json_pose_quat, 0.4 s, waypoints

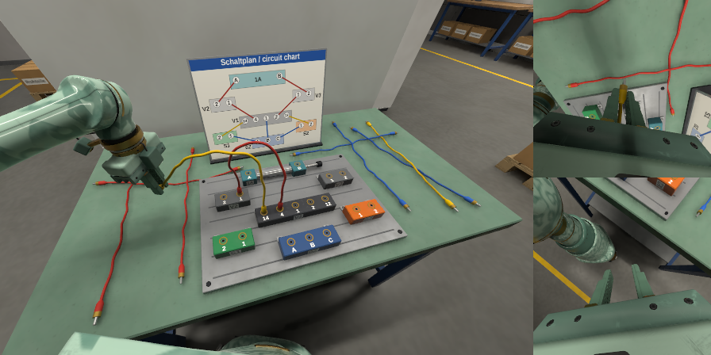R 214 -418 180, 15 41 -90, 94 -34 1, 34. L 413 298 141, 0 -8 -100, 100 -8 1, 13. Base. Head 6 47. Camera 143 8 498, 67 7 -74, 11 -99 0
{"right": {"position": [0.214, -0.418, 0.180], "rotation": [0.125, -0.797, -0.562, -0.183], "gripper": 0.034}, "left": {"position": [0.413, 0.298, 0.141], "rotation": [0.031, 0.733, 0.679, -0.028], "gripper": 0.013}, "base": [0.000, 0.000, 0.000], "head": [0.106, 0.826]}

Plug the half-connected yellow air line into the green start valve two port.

{"right": {"position": [0.214, -0.419, 0.180]}, "left": {"position": [0.361, 0.183, 0.138], "rotation": [0.174, 0.727, 0.634, -0.197], "gripper": 0.000}}
